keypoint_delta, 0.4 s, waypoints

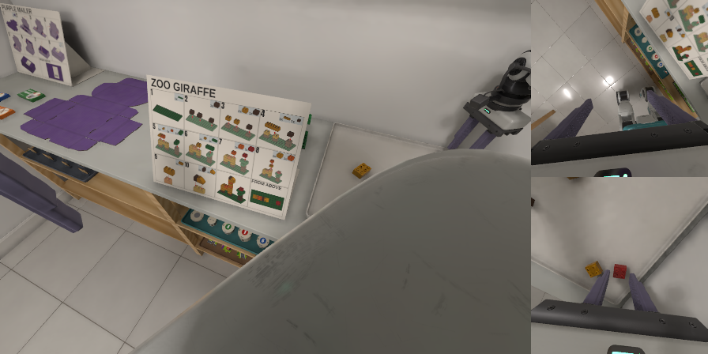R 613 445 455, 12 99 1, -6 0 100, 45. L -277 206 61, 0 100 0, 80 0 60, 128. Base. Head -37 52. Camera 501, 0 78 62, 100 0 0

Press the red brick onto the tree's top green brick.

R500504500501500500501500500 L500500500 E500500
